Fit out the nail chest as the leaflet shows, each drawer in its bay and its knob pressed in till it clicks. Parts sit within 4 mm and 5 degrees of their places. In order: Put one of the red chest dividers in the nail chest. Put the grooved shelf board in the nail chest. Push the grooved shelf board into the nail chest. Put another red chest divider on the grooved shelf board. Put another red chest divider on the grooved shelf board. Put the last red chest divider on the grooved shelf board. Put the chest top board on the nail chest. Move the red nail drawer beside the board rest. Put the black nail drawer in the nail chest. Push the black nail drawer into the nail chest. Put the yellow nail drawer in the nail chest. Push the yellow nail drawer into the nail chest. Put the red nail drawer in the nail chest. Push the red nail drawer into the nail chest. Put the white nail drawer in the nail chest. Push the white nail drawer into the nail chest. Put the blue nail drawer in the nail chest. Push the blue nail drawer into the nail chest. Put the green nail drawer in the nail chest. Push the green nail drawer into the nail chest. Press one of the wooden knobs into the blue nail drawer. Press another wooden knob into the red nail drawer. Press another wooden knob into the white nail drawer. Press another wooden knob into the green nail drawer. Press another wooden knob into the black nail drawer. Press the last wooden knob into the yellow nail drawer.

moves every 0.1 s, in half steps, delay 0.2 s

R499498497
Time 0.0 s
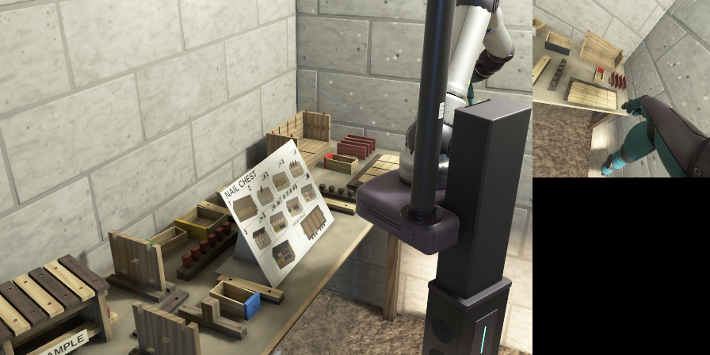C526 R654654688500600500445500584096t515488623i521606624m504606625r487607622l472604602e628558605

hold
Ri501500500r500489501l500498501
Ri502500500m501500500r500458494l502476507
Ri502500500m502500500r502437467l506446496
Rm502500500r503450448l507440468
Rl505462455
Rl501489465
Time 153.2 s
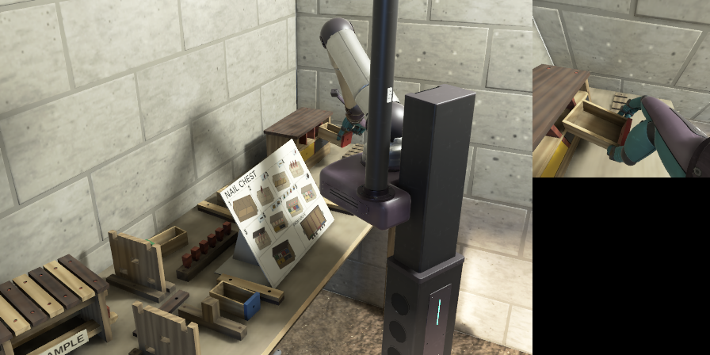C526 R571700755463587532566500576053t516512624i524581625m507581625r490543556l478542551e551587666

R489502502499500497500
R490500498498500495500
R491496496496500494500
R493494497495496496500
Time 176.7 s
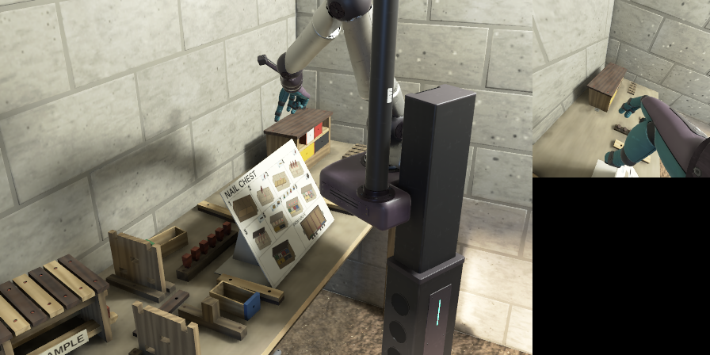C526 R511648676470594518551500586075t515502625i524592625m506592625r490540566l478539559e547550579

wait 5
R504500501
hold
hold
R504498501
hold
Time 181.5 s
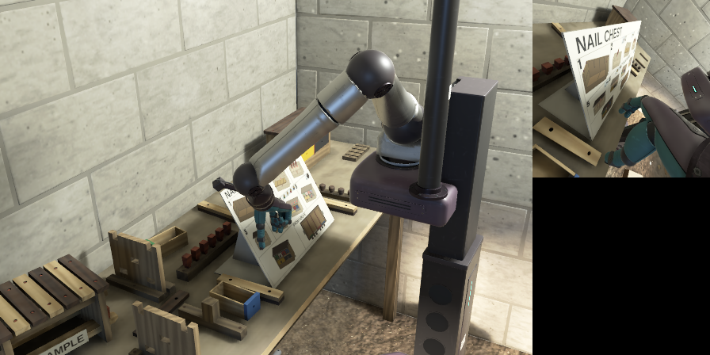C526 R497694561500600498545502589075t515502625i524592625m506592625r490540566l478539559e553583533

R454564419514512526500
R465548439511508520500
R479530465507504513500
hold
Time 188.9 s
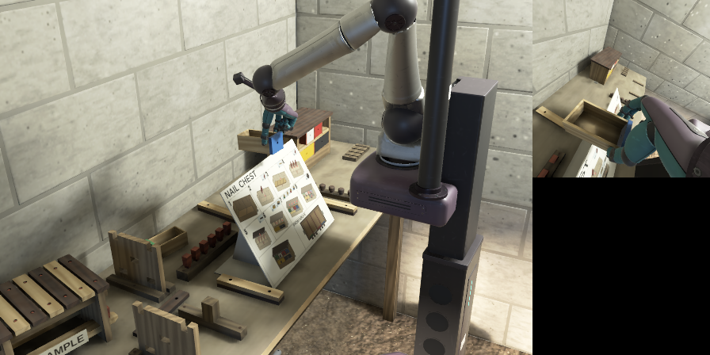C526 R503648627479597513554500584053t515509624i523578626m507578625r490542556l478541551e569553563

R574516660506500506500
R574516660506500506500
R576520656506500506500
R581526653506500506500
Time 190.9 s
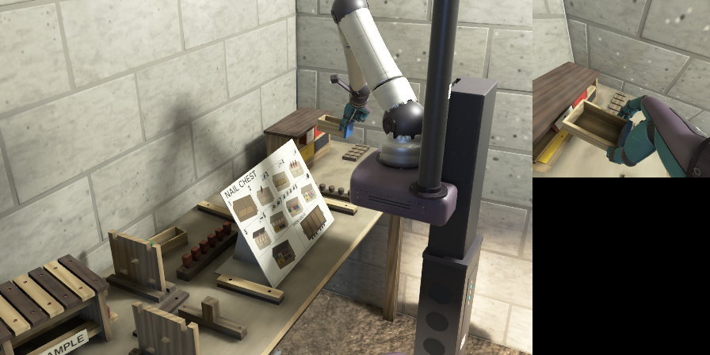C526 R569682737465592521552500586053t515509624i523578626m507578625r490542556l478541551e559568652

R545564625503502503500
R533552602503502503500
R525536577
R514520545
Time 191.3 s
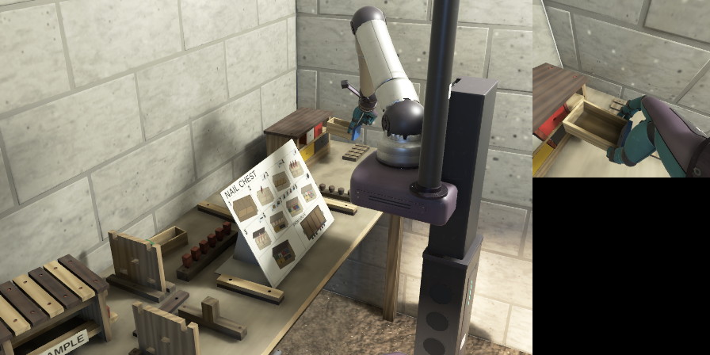C526 R581695761463591521551501586053t515509624i523578626m507578625r490542556l478541551e576582669

hold
hold
R500498500501500501500
hold
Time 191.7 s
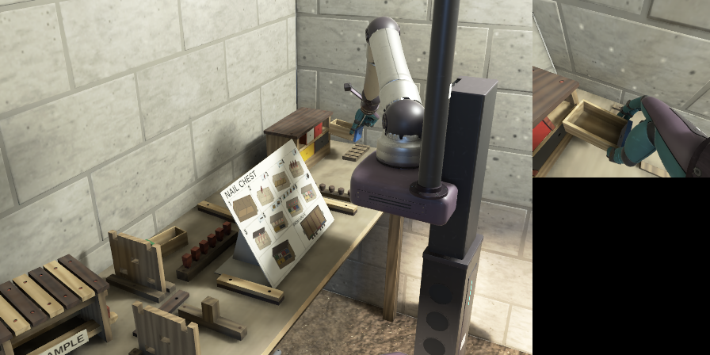C526 R584700771463590522552501586053t515509624i523578626m507578625r490542556l478541551e586589675

R501498499
hold
hold
R496498493501508501500
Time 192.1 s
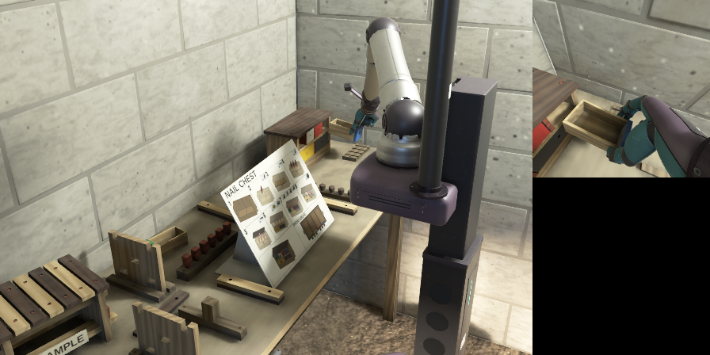C526 R584700772462590522552500586053t515509624i523578626m507578625r490542556l478541551e586590675

R489498489501516501500t502513500m499493499r500501499
R482496484504524501500
R479492484504526501500
R480492491504522501500
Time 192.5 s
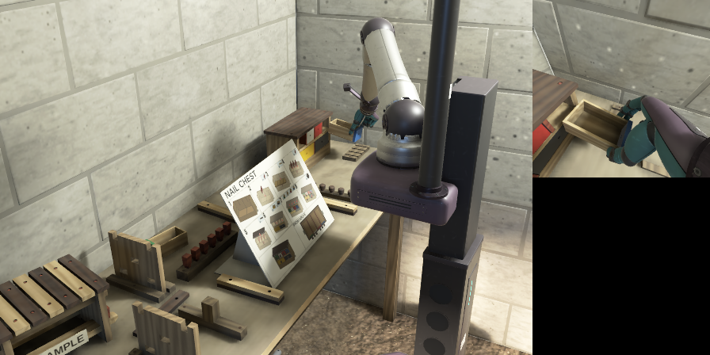C526 R583700771463590524556501583053t516509625i523578626m506577625r490543556l478541551e582590675

R480492500
R483496506
R483498508
R484500507499500499500t500513499m500494499
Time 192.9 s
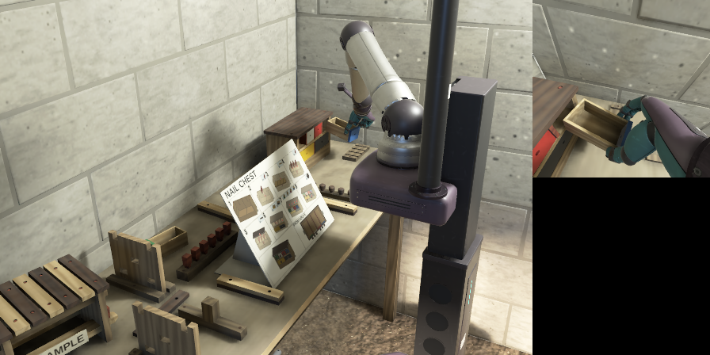C526 R580699770465589530564500577053t516509625i523578626m506577625r490543556l478541551e567591673

R486502503497500497500
R490500499
R492498494497500494500
R492494494497496494500
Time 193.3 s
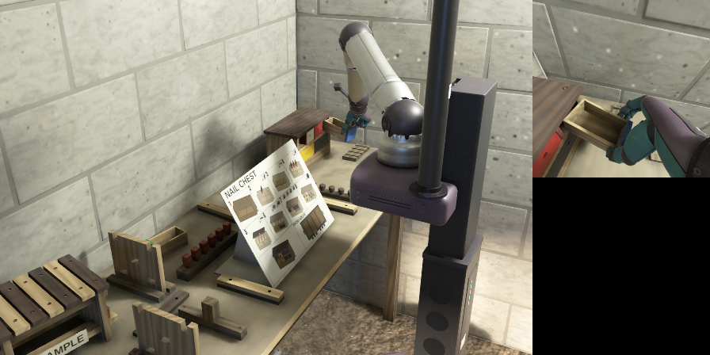C526 R577700772466589529565500576053t516509625i523578626m506577626r490543556l478541551e566592673

R494492500497492494500
R500492508496486496500
R504492518496478496500t499513499i500493499
R504492521496476496500
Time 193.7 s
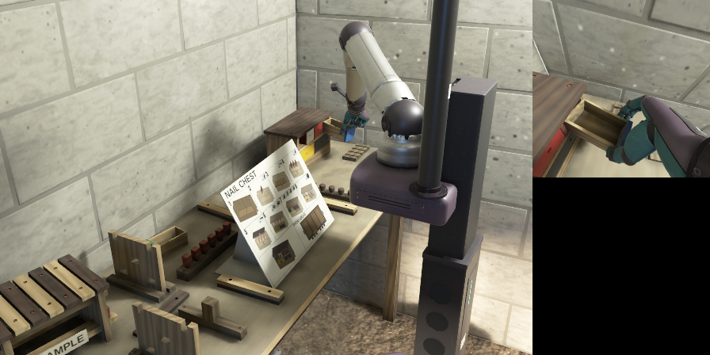C526 R576699771468591527564499577053t516509625i523578626m506577626r490543556l478541551e566591673

R503490523499476496500
R497488520499484496500
R489488517499490496500e551508509
R479486518497496494500e531512509
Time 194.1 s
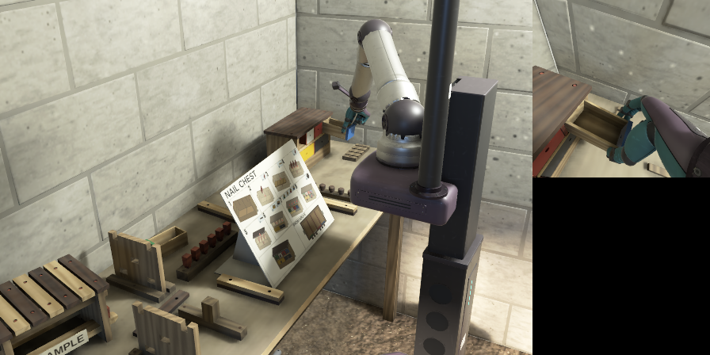C526 R577699774468592521554500584053t515509625i524578626m506577626r490543556l478541551e580591675

R467488521496498493500e516518510
R460488525496500493500
R453488527496500493500
R450490527
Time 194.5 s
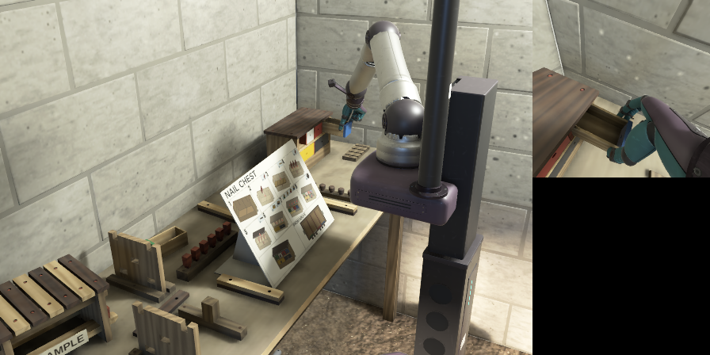C526 R573697778470594518550499586053t515509625i524578626m506578626r490543556l478541551e587592676

R449494528
R457496522
R467496518
R480498508500500500500
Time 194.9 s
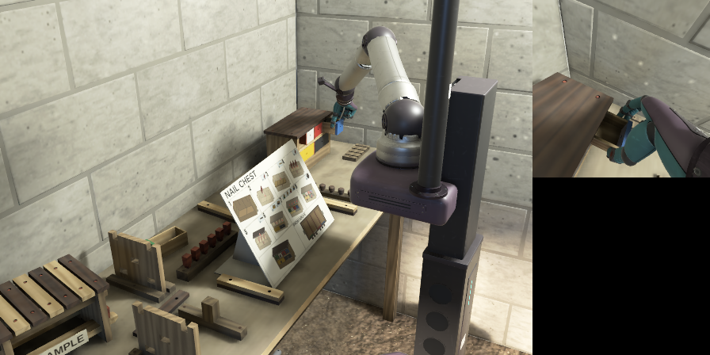C526 R565696783473595516550500586053t515509625i524578626m506578626r490543556l478541551e585597678

hold
hold
hold
hold
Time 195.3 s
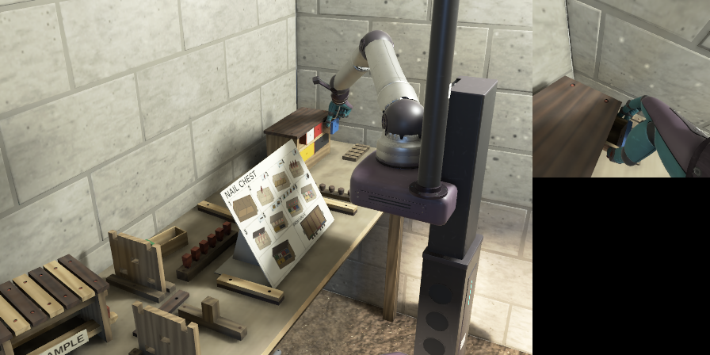C526 R562696785473595516551500586053t515509625i524578626m506578626r490543556l478541551e583600679

hold
hold
R501496493
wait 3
Rt502512499i499494499
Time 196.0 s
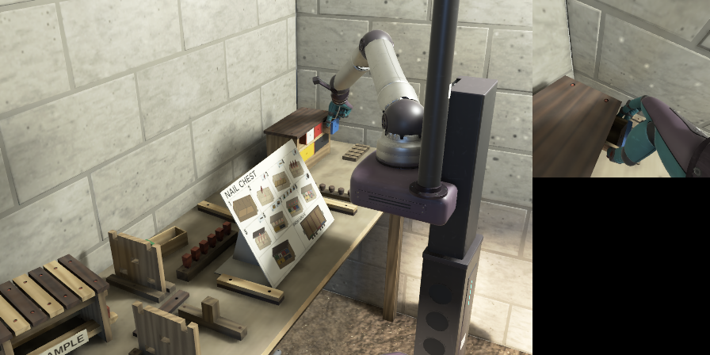C526 R562696785473595516550500586053t515509625i524578626m506578626r490543556l478541551e583599679

Rt501506500i500497500m500497500
Rt499500500i500501500m500501500
Rt499498500i500502500m500503500
Rt499496500i500504500m500504500
Rt500489500i500514500m500514500r500498502l500499502
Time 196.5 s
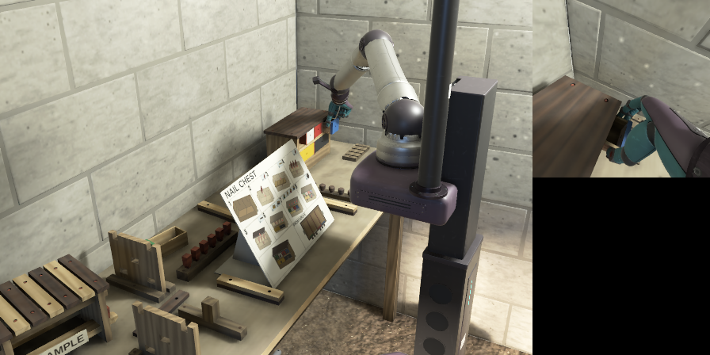C526 R562696785473595516551500586055t515508625i524578626m506578626r490543556l478541551e583599679

Rt500492500i500512500m500512500r500499504l501497503
Rt501498499r500497505l500498505
Rr500499506
Rt500502500l500500502
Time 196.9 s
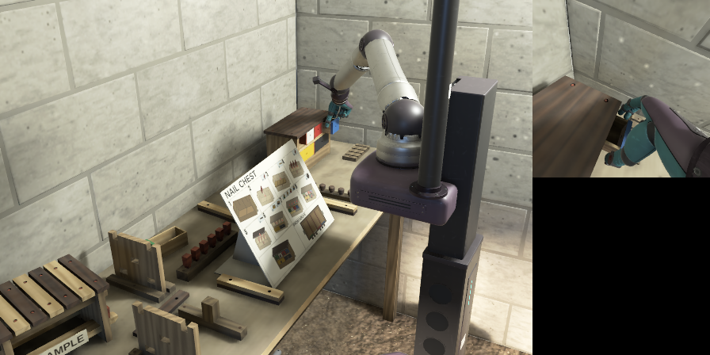C526 R562696785473595516550500586076t514499625i524591626m506590626r490541558l478540553e583599679

Rr500501503l501500502
R509494492501500501500r500500502
R523488483503500506500r500500502l501500502
R541490473507502513500l500500502
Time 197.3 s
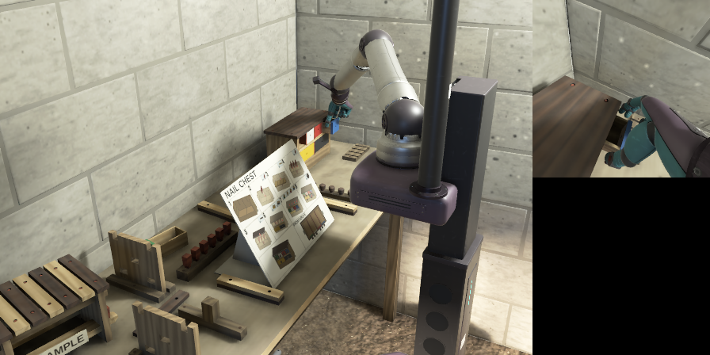C526 R562696785473595516550500586076t515501624i523592626m506592626r490540564l478539557e583599679

R554500464513502521500
R544512451514502523500
R522518439510500518500
R489516441506500511500
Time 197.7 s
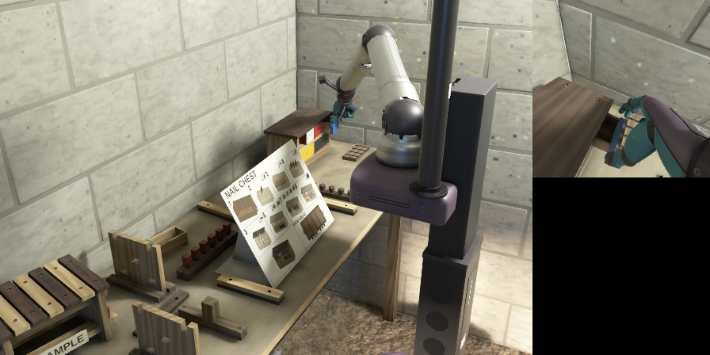C526 R567695782468593520551500586075t515501625i523592626m506592626r490540566l479539559e585595677

R463514452
R446508477
R439504501
R445502515
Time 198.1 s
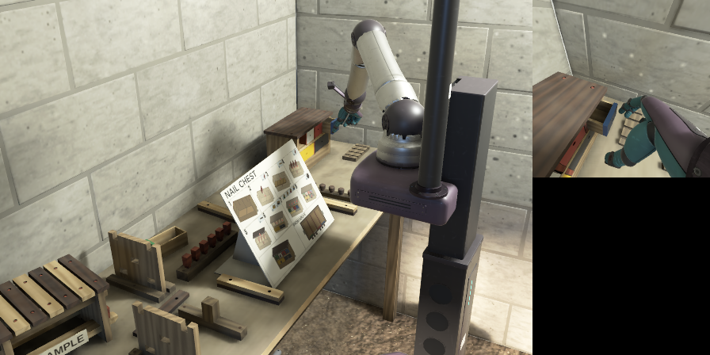C526 R567698773460589524551500586075t515501625i523592626m506592626r490540566l479539559e574591674

R453500518
R467500515
R474498511
R483496508501500501500
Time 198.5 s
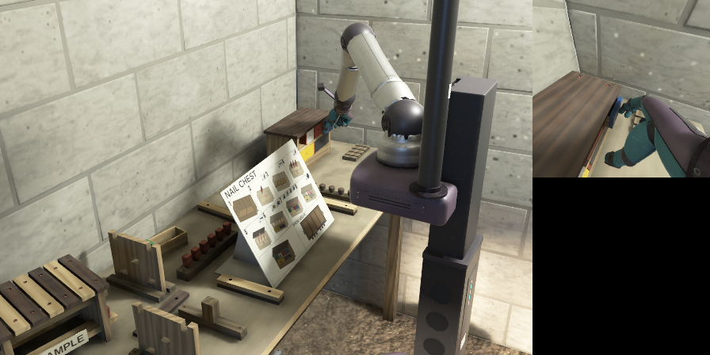C526 R558699775460589524551500586075t515501625i523592626m506592626r490540566l479539559e568593674

hold
hold
hold
R503498494
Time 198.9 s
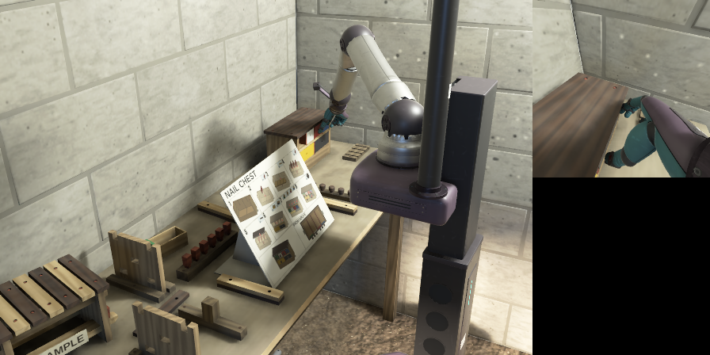C526 R555699777460588524551500586075t515501625i523592626m506592626r490540566l479539559e567594675

R520490483i501499500
R536482465500498500500i501500500
R527466434500492497500
R498452404499486496500e461426443
R462442380499478493500e441416423
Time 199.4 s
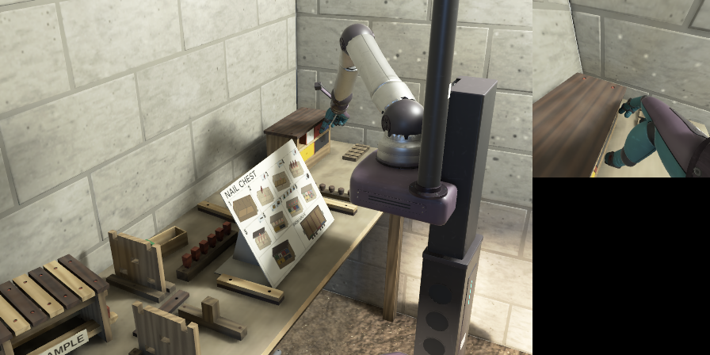C526 R557698775460588524551500586075t515501625i524592626m506592626r490540566l479539559e567593674

R438440367497474491500e440412411
R429438360496472490500e448414402
R426438360494472491500e460416397
R424438358494472491500e474418394
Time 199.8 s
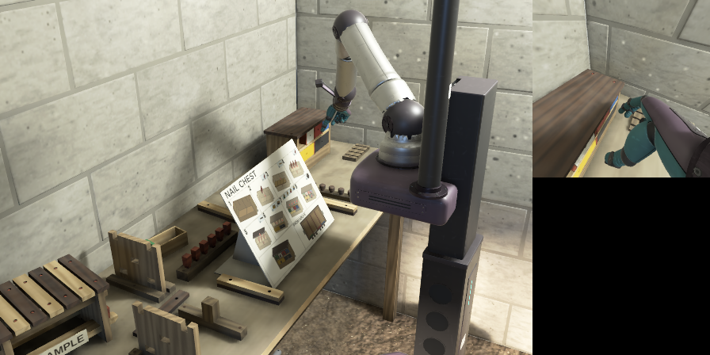C526 R553690758461590520542499591075t515501625i524592626m506592626r490540566l479539559e559580663

R422440358496470490500e486422392
R419442358496470490500e496426391
R416446358496470490500
R410458361497470491500
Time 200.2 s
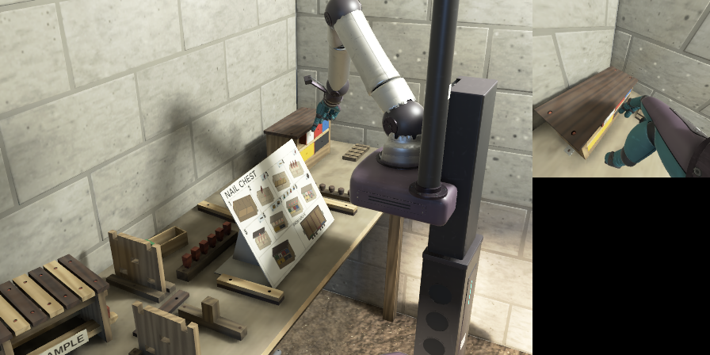C526 R541680736463592512528499596075t515501625i524592626m506592626r490540566l479539559e553567646

R403472365499470490500
R393486369499470490500
R389492371499470490500
R386496371500470492500
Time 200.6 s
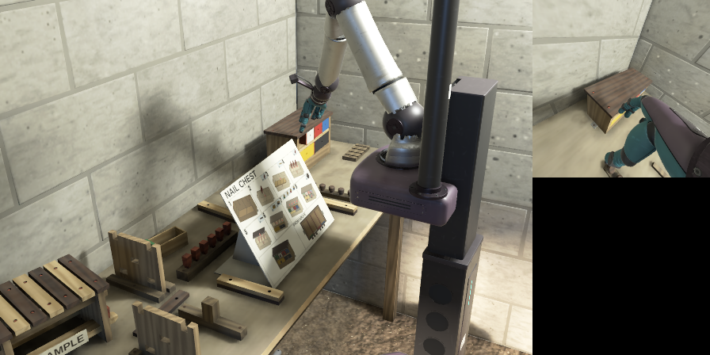C526 R527673714466594505512499599075t515501625i524592626m506592626r490540566l479539559e551558628

R388498372500472492500
R386500374500472492500
R386500374501472490500
R386500374501470490500
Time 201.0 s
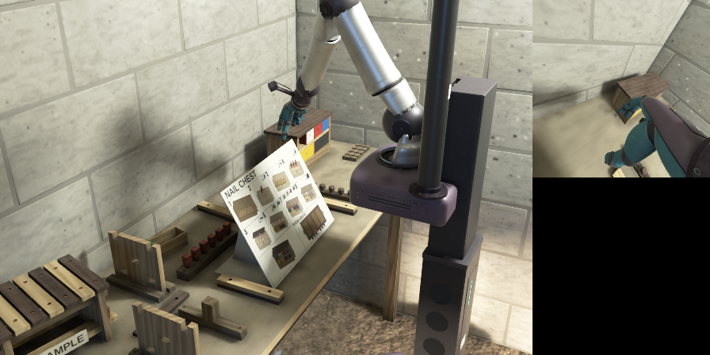C526 R508672693471596500495499600075t515501625i524592626m506592626r490540566l479539559e545556613

R386500374501470490500
R386500374500470492500e490504450
R385502375500472492500e487508462
R383514382501472493500e473518467
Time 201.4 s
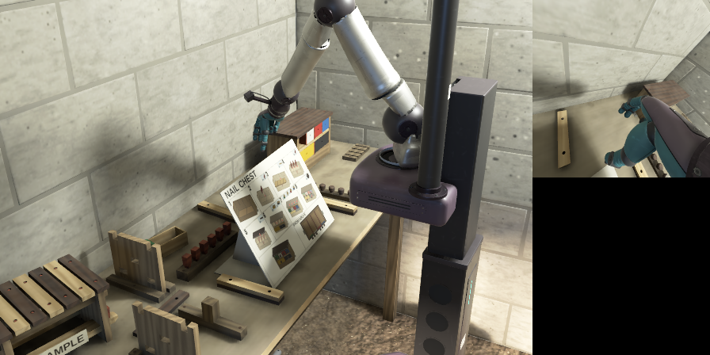C526 R490672673477597496480499598075t515501625i524592626m506592626r490540566l479539559e541557599

R380532388503472492500
R380552396503470492500
R380568405504470493500
R383578410504470493500
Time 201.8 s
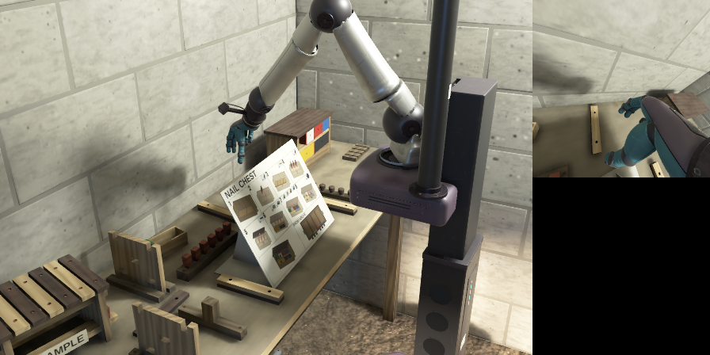C526 R470675654483598494464500593075t515501625i524592626m506592626r490540566l479539559e538559593

R382582412504472493500
R382582412504472493500
R380582413506472494500
R382582415506472494500
